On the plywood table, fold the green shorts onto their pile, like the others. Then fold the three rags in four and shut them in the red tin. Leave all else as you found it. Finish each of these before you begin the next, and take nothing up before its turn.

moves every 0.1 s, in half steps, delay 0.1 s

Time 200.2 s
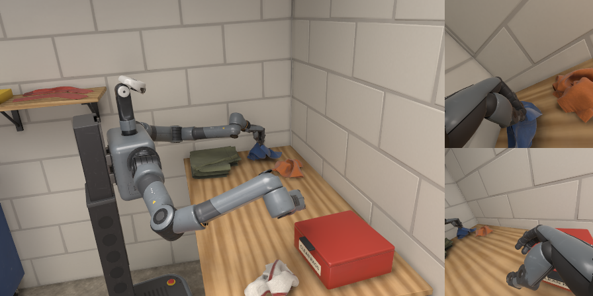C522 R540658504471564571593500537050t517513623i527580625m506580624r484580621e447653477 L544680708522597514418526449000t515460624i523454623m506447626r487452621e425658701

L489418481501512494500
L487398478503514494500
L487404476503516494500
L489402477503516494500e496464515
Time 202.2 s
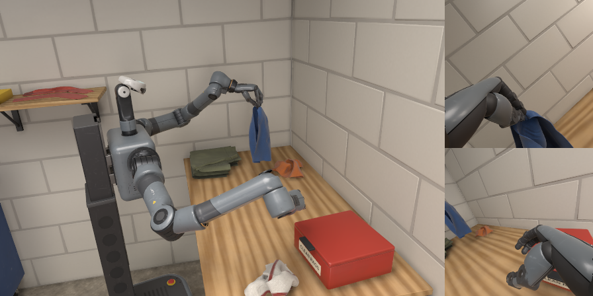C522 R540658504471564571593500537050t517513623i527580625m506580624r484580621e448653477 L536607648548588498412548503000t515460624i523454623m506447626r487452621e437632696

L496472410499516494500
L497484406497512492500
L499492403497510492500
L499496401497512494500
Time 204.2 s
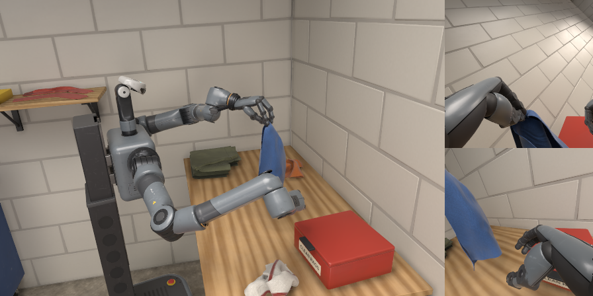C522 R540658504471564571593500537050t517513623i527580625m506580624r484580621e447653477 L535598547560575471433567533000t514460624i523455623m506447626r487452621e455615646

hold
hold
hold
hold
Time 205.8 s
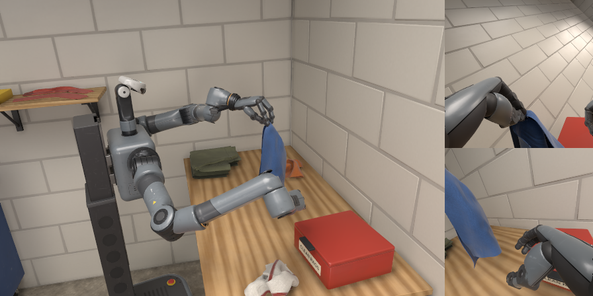C522 R540658504471564571593500537050t517513623i527580625m506580624r484580621e448653477 L535598547560574471433567532000t514460624i523455623m506447626r487452621e455615646

hold
hold
hold
hold
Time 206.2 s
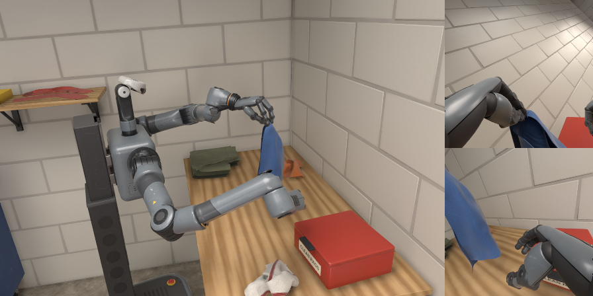C522 R540658504471564571593500537050t517513623i527580625m506580624r484580621e448653477 L535598547560574471433567532000t514460624i523455623m506447626r487452621e455615646

hold
hold
hold
hold
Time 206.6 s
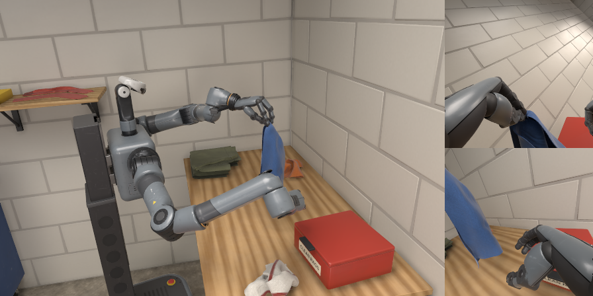C522 R540658504471564571593500537050t517513623i527580625m506580624r484580621e448653477 L535598547560574471433567532000t514460624i523455623m506447626r487452621e455615646

hold
hold
hold
hold
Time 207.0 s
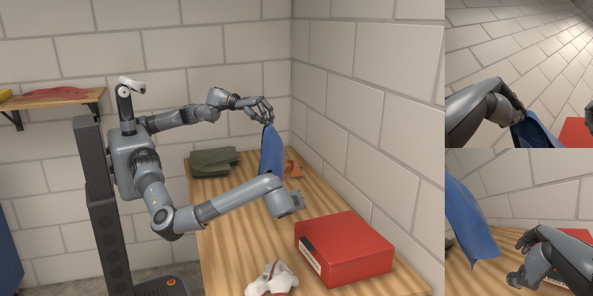C522 R540658504471564571593500537050t517513623i527580625m506580624r484580621e448653477 L535598547560574471433567532000t514460624i523455623m506447626r487452621e455615646

hold
hold
hold
hold
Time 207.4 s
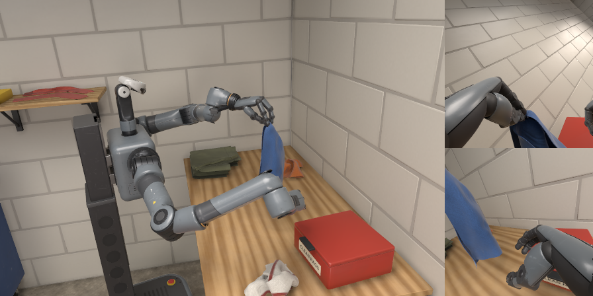C522 R540658504471564571593500537050t517513623i527580625m506580624r484580621e448653477 L535598547560574471433567532000t514460624i523455623m506447626r487452621e455615646

hold
hold
hold
hold
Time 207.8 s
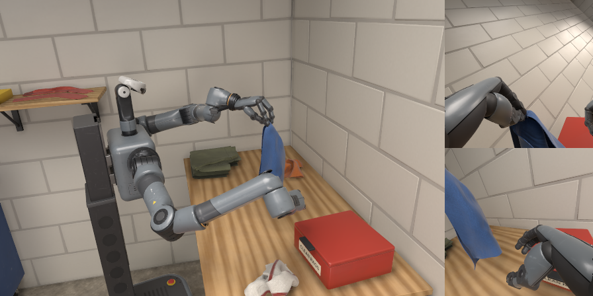C522 R540658504471564571593500537050t517513623i527580625m506580624r484580621e448653477 L535598547560574471433567532000t514460624i523455623m506447626r487452621e455615646

hold
hold
hold
hold
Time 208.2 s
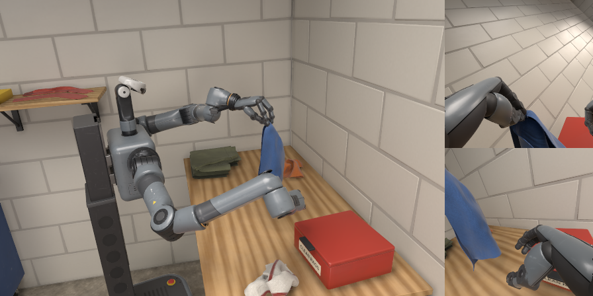C522 R540658504471564571593500537050t517513623i527580625m506580624r484580621e448653477 L535598547560574471433567532000t514460624i523455623m506447626r487452621e455615646

hold
hold
hold
hold
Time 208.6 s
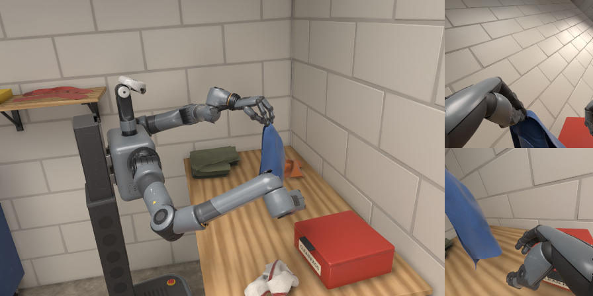C522 R540658504471564571593500537050t517513623i527580625m506580624r484580621e448653477 L535598547560574471433567532000t514460624i523455623m506447626r487452621e455615646

hold
hold
hold
hold
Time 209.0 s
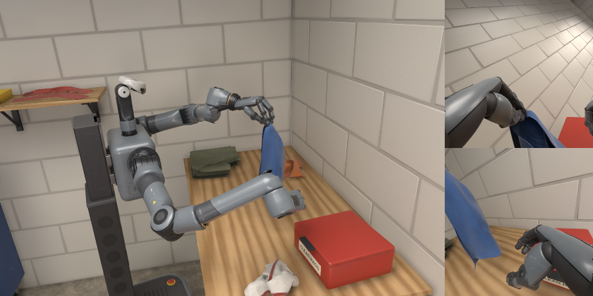C522 R540658504471564571593500537050t517513623i527580625m506580624r484580621e448653477 L535598547560574471433567532000t514460624i523455623m506447626r487452621e455615646

hold
hold
hold
hold
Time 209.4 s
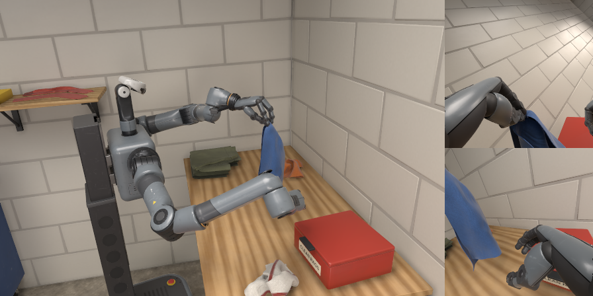C522 R540658504471564571593500537050t517513623i527580625m506580624r484580621e448653477 L535598547560574471433567532000t514460624i523455623m506447626r487452621e455615646

hold
hold
hold
hold
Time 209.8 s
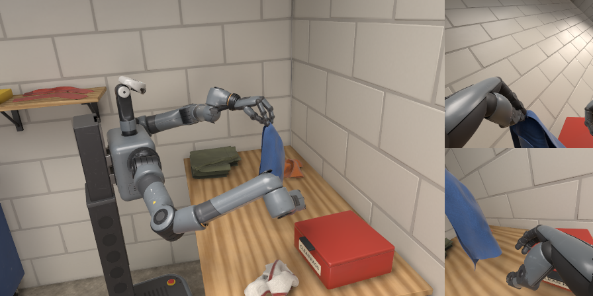C522 R540658504471564571593500537050t517513623i527580625m506580624r484580621e448653477 L535598547560574471433567532000t514460624i523455623m506447626r487452621e455615646

hold
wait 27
R486508504506510501500t500503500i500498500m500498500r500498500
R473514506514520502500t500506500i500495500m500495500r500495500
R464516503519524504500
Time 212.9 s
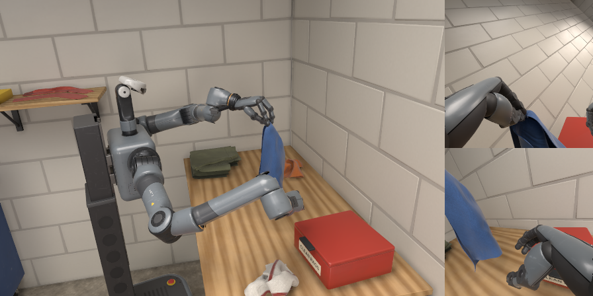C522 R537659505476560576595499530046t517516623i526578625m506578624r485578621e442657476 L535598548560574471433567532000t514460624i523455623m506447626r487452621e455615646

R462514503519524504500t500505500i500495500m500495500r500495500
R465516507517524504500t500499500i500499500m500501500r500496500e427538500
R467518507517524504500t501509498i500495499m500498499e428534504
R465516507519522504500t500501500i500498500m500498500e430534507
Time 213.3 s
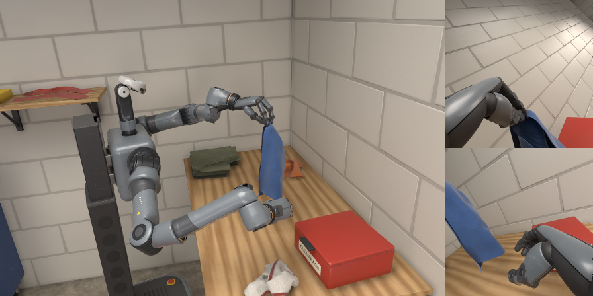C522 R530662506490550586599499512038t517520623i526574624m506575624r485573621e426666476 L535597547560574471433567532000t514460624i523455623m506447626r487452621e455614646

R465516507518524502500t501506499i500496500m500498500
R467516510518524502500t501516496i499490498m500494499
R470516520516522502500t500501500i500499500m500500501
R475516538516522502500t499495502i500503501m500500501
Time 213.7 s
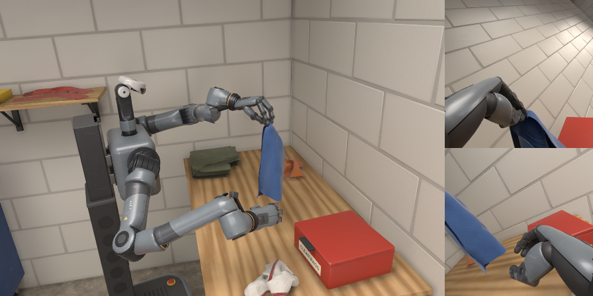C522 R523665509505538593600499494020t518532621i525566623m506570624r485573621e411673480 L535598547560574471433567532000t514460624i523455623m506447626r487452621e455615646

R481514555518520500500
R484514563518520498500
R484514563518522496500t500498500i500501500
R484514563518522496500e445504524
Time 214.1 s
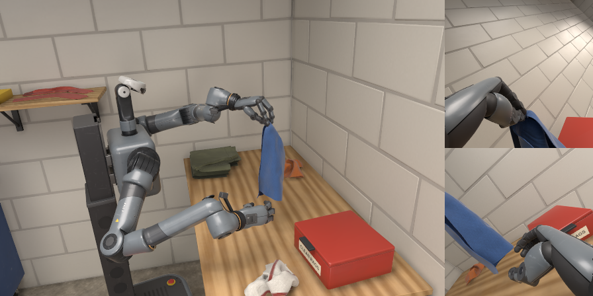C522 R520668522521525594598500478034t516522624i526572625m506572625r485573621e398678486 L535598547560574471433567532000t514460624i523455623m506447626r487452621e455615646

R486510558516520498500
R489506538510512499500
hold
hold
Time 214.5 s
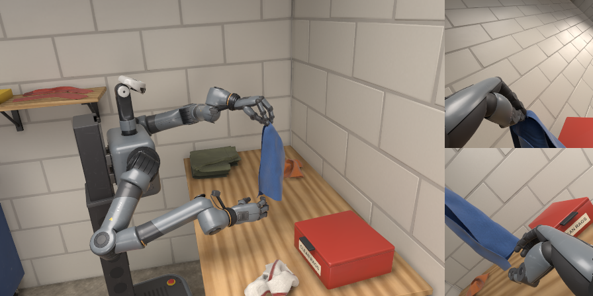C522 R519669530531517594595500469034t516522624i526572625m506572625r485573621e392677488 L534597547560574471433567532000t514460624i523455623m506447626r487452621e455615646

hold
hold
hold
R498498502
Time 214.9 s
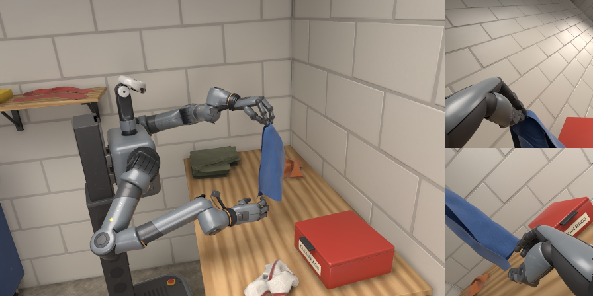C522 R519669530530517594595500469034t516522624i526572625m506572625r485573621e392677488 L535598547560574471433567532000t514460624i523455623m506447626r487452621e455615646

hold
hold
hold
hold
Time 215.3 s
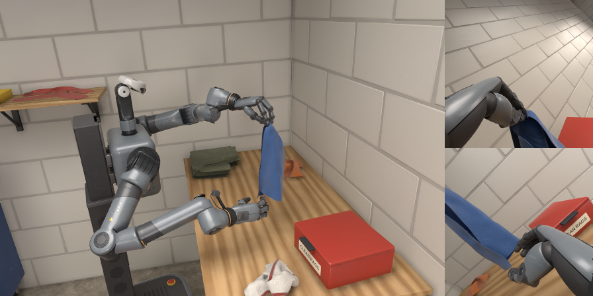C522 R519669530530518594595500469034t516522624i526572625m506572625r485573621e392677488 L535598547560574471433567532000t514460624i523455623m506447626r487452621e455615646

hold
R501500510
R505502522
R508502527
R508502527
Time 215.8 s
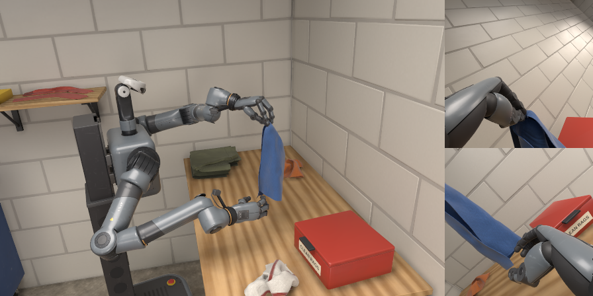C522 R520670534530518594595500469034t516522624i526572625m506572625r485573621e393677488 L535598547560574471433567532000t514460624i523455623m506447626r487452621e455615646

R507502525
R505502526
R505502526
R507502523
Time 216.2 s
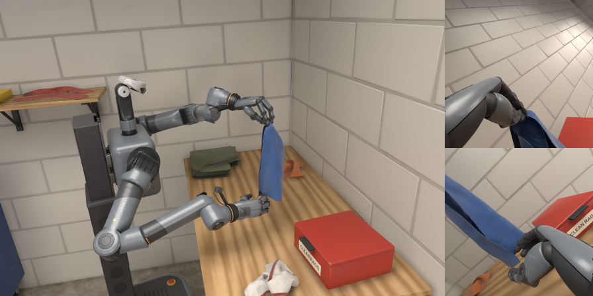C522 R521670539530518594595500469034t516522624i526572625m506572625r485573621e395677487 L535598547560574471433567532000t514460624i523455623m506447626r487452621e455615646

R504502516
R501500506
hold
hold
hold
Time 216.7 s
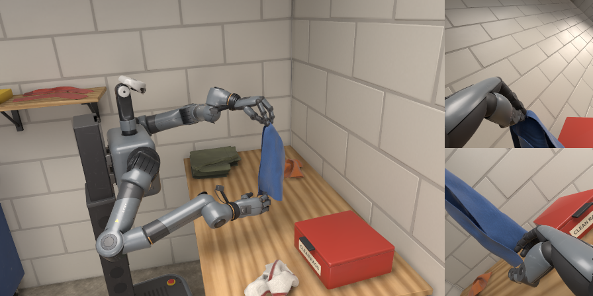C522 R522670541530517594595500469034t516522624i526572625m506572625r485573621e396678487 L535598547560574471433567532000t514460624i523455623m506447626r487452621e455615646

Rt500504500i500495500m500495500r500496500
Rt500505500i499494500m500494500r500495500
Rt500505500m500494500
Rt500505500i499494500m500494500r500495500
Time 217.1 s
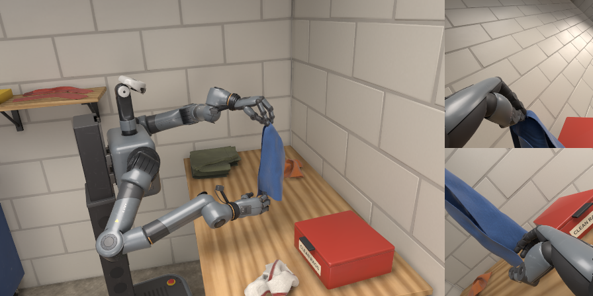C522 R522670541530518594595500469026t517525624i525567625m506568625r485569621e396678487 L535598547560574471433567532000t514460624i523455623m506447626r487452621e455615646

Rt500504500i499494500m500494500r500495500
Rt500504500i499494500m500494500r500495500
Rt500504500i499494500m500494500r500495500
Rt500505500i499494500m500494500r500495500
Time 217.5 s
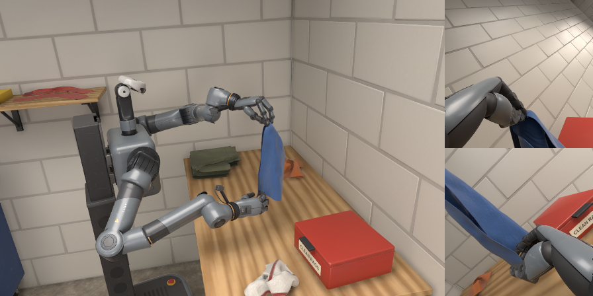C522 R522670541530518594595500469014t517530624i525561625m506561625r486563621e396678487 L535598547560574471433567532000t514460624i523455623m506447626r487452621e455615646

Rt500505500i499493500m500494500r500495500
Rt500505500i499493500m500494500r500495500
Rt500505500i499493499m500494499r500495500
Rt500505500i499493498m500494499r500495500
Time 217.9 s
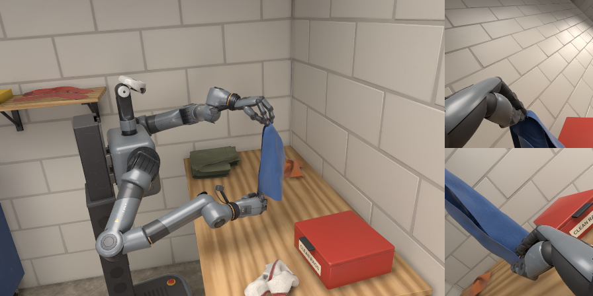C522 R522670541530518594595500469001t517536624i524553626m506553625r487557621e396678487 L535598547560574471433567532000t514460624i523455623m506447626r487452621e455615646

Rt500506499m500494499r500495500
Rt501505499i500497499m500498499r501494500
Rt503521492i499488495m500494496r501494500
Rt505536484i498480491m500490494
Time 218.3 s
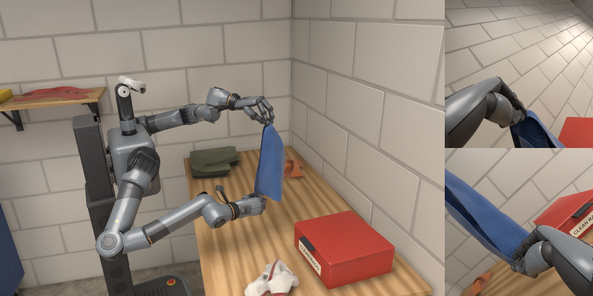C522 R522670541530518594595500469000t516535625i524551625m506551625r487551621e396678487 L535598547560574471433567532000t514460624i523455623m506447626r487452621e455615646

Rt507543477i498474487m500487493
Rm500487493
Rm500487493
Ri498478488
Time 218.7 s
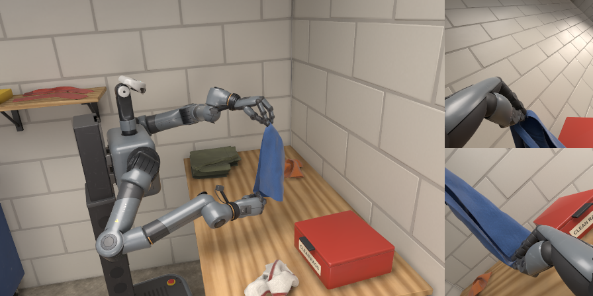C522 R522670541530518594595500469000t515540624i523547624m506550625r487547621e396678487 L535598547560574471433567532000t514460624i523455623m506447626r487452621e455615646

hold
Rm500486493
hold
hold
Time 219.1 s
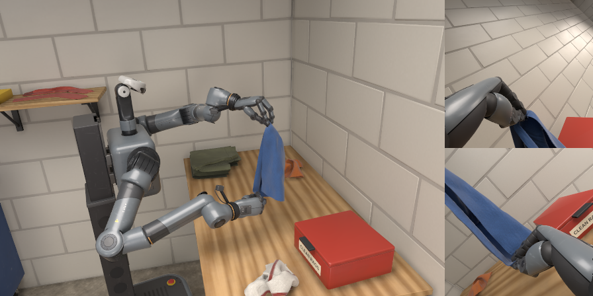C522 R522670541530517594595500469000t515540623i523547624m506550625r487547621e396678487 L535598547560574471433567532000t514460624i523455623m506447626r487452621e455615646

Rt508540477
hold
hold
hold
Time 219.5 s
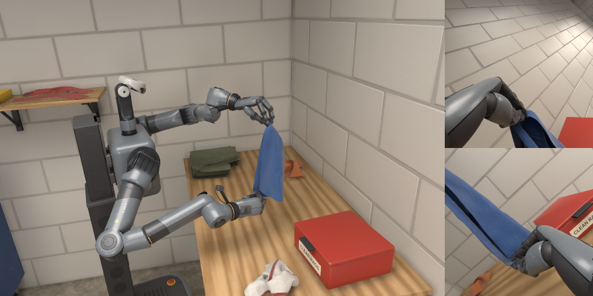C522 R522670541530517594595500469000t515540623i523547624m506550625r487547621e396678487 L535598547560574471433567532000t514460624i523455623m506447626r487452621e455615646

hold
hold
hold
hold
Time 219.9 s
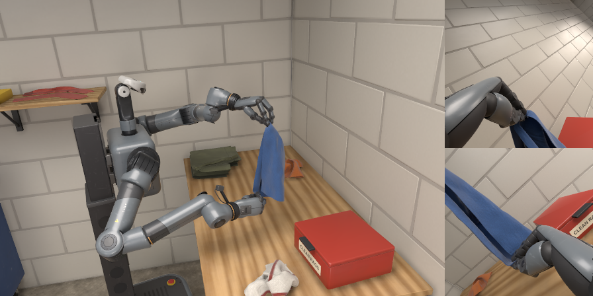C522 R522670541530517594595500469000t515540623i523547624m506550625r487547621e396678487 L535598547560574471433567532000t514460624i523455623m506447626r487452621e455615646

hold
hold
hold
hold
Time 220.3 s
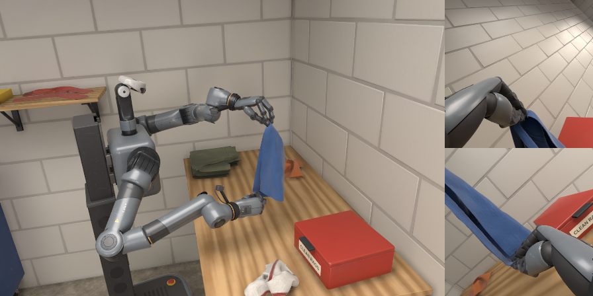C522 R522670541530517594595500469000t515540623i523547624m506550625r487547621e396678487 L535598547560574471433567532000t514460624i523455623m506447626r487452621e455615646

hold
hold
hold
hold
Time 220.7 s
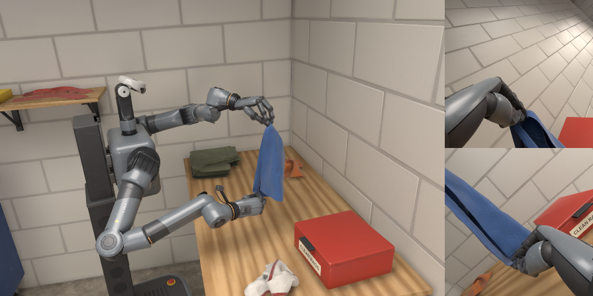C522 R522670541530517594595500469000t515540623i523547624m506550625r487547621e396678487 L535598547560574471433567532000t514460624i523455623m506447626r487452621e455615646

hold
hold
hold
hold
